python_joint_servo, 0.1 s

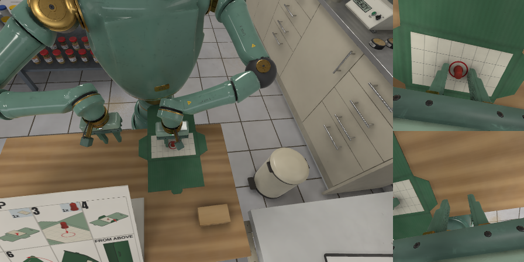R joints 41 63 -61 143 94 -110 123, 284 -227 85, 2 7 -100, -26 -96 -7, 35. L joints 81 6 -109 101 95 -87 109, 340 -24 19, 0 0 -100, -29 -96 0, 35. Torso joints 335. Base. Camera 713 -142 727, -47 27 -84, 39 92 8
right.servo_j([0.722, 1.099, -1.065, 2.491, 1.641, -1.914, 2.140])
right.gripper.move(0.035)
left.servo_j([1.418, 0.111, -1.906, 1.766, 1.666, -1.527, 1.910])
left.gripper.move(0.035)
torso.move(0.335)
base.move(0.000, 0.000, 0.000)

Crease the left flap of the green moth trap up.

left.servo_j([1.456, 0.115, -1.893, 1.798, 1.707, -1.545, 1.929])
